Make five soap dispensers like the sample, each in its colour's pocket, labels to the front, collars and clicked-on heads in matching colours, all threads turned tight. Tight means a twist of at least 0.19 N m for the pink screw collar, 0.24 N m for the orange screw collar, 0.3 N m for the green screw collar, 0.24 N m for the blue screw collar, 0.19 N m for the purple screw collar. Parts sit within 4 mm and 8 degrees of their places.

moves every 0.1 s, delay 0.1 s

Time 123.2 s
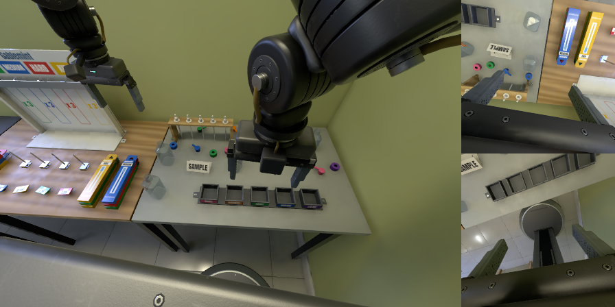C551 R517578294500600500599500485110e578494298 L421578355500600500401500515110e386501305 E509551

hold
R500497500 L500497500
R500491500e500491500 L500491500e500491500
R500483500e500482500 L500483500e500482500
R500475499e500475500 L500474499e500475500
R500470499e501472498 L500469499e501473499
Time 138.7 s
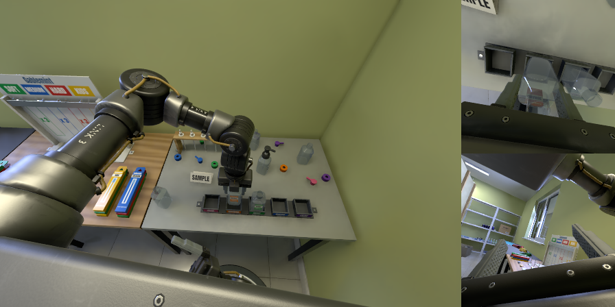C551 R460614263418450527552453571110e560643198 L504653325500600500600500493054e451559338 E509551

L499500500500499500500
hold
L500499500
hold
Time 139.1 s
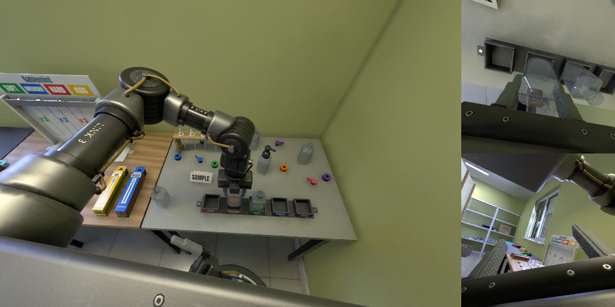C551 R460614263418450527552453571110e560643198 L504653324500600500600500494054e451558338 E509551

L500503499
L500508499
L500514499
L501517500
L500518500
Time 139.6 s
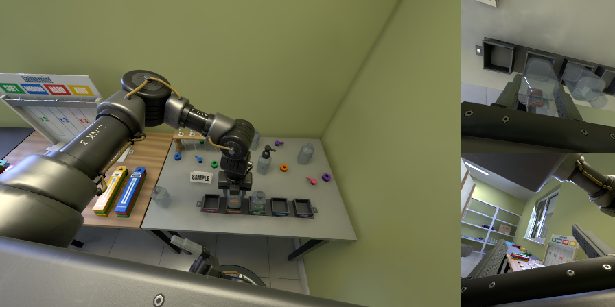C551 R460614263418450527552453571110e560643198 L504655323500600500600500494054e452560338 E509551

L500519500
L500517500
L500513500
L500508500
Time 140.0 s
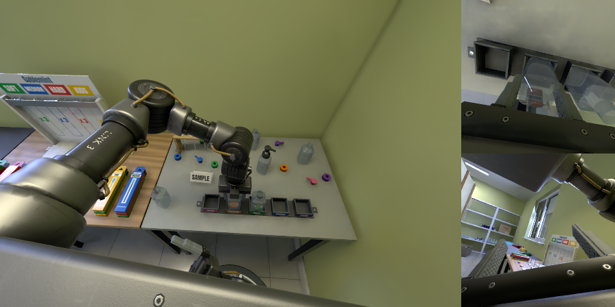C551 R460614263418450527552453571110e560643198 L504662323500600500600500494054e452565337 E509551

hold
hold
hold
hold
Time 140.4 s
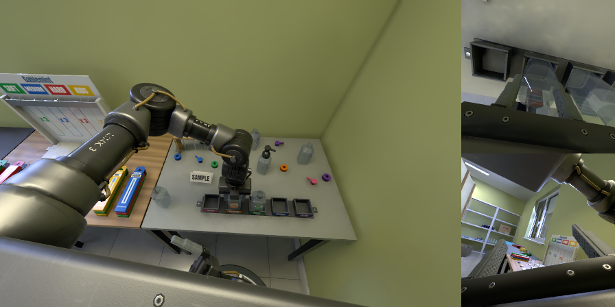C551 R460614263418450527552453571110e560643198 L504664324500600500600500494054e452567337 E509551

L500500500
hold
hold
hold
L500500500500500500519
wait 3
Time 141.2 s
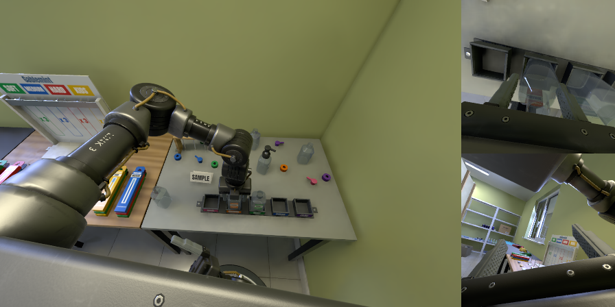C551 R460614263418450527552453571110e560643198 L504664324500600500600500494072e452567337 E509551

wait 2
L500491500
L500481499
L499464500
L498452500500502500505e497460504
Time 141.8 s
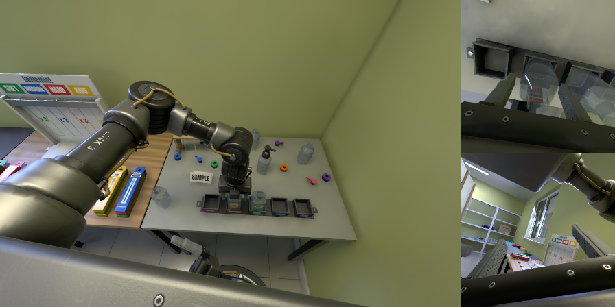C551 R460614263418450527552453571110e560643198 L504661323500600500600500494073e452565337 E509551

L491450501500506500500e490453503
L483458501500512500500
L472470501499519501500
L463479502499526501500
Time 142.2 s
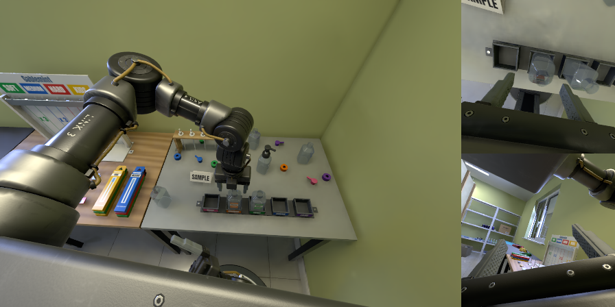C551 R459613263418450527552453571110e560643198 L501643324500600501599500487078e448549339 E509551

L453489503499533500500
L445497503500538500500
L439504503500543500500
L437508503500545500500
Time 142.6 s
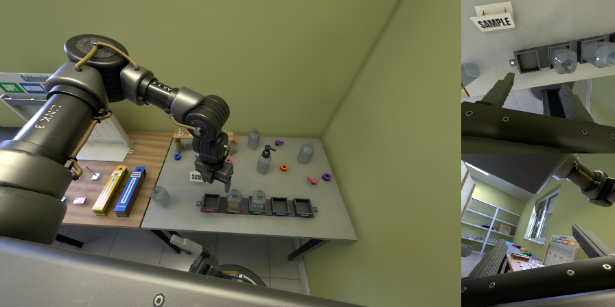C551 R460613263418450527552453571110e560643198 L485638325500600500586500450078e432543339 E509551

L435511504500547500500e435501488
L434511504500547500500e435504482
L435511504500547501500e437504479
L435512503500547501500e434509473
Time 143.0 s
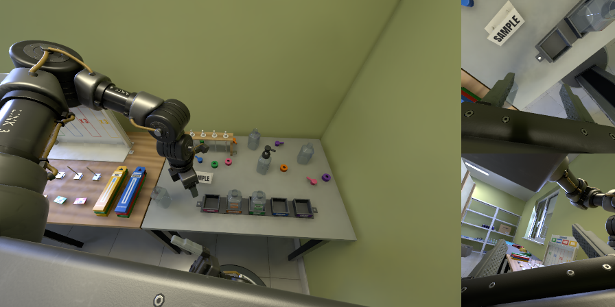C551 R460614263418450527553453571110e560643198 L461642326501600500544500410078e408544334 E509551

L437509504500546500500e438505469
L440511503500543500500e444505467
L453507503500534500500e458503472
L469505502500523500500
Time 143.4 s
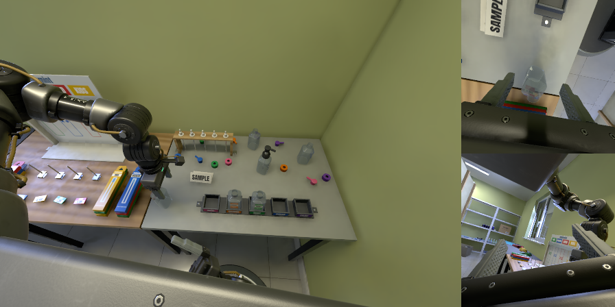C551 R460614263418450527552453571110e560643198 L437646327500600500487500401078e385547323 E509551

L485502501500512500500
hold
L500500500500501501500
hold
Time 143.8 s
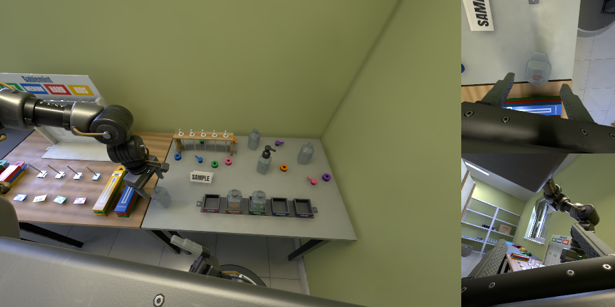C551 R460614263418450527552453571110e560643198 L429647328501600500466500406078e377548318 E509551

hold
L500511500500498500500
L500523500500497500500
L500537500500497500500
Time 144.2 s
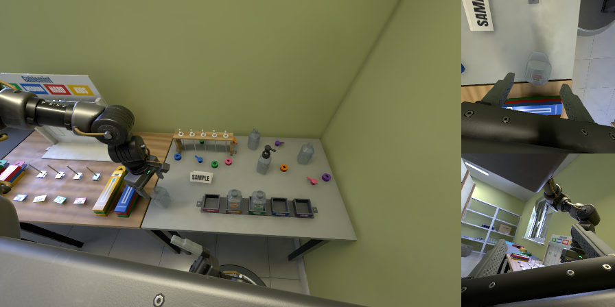C551 R460614263418450527552453571110e560643198 L429648328500600500466500406078e377548318 E509551

L500542501
L500536500
L500525499500500500474
L500511499
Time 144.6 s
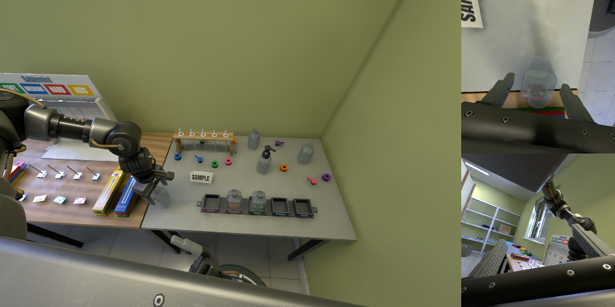C551 R460614263418450527552453571110e560643197 L429662328500600500469500405078e380558320 E509551

hold
L500500500
hold
hold
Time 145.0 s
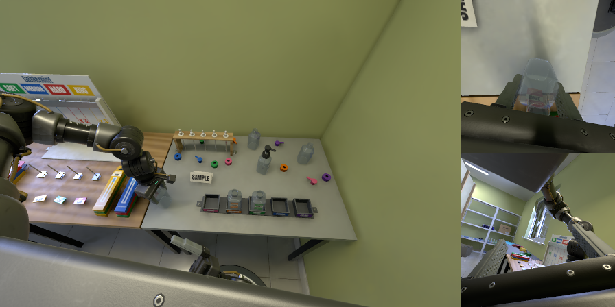C551 R460614263418450527552453571110e560643198 L429665328500600500469500405054e380560320 E509551

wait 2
L501491500501498500500e499490501
L504481500501496500500e500484502
L511471500500489500500
L520468499500481500500
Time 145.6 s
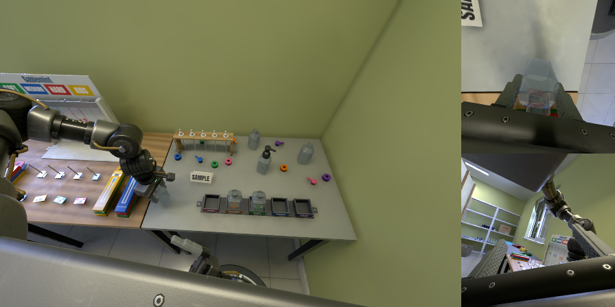C551 R460614263418450527552453571110e560643198 L430661328500600501472501404054e380557320 E509551

L531472499500470500500
L541479498500460500500
L551489498499449500500
L557496497500442500500e556502529
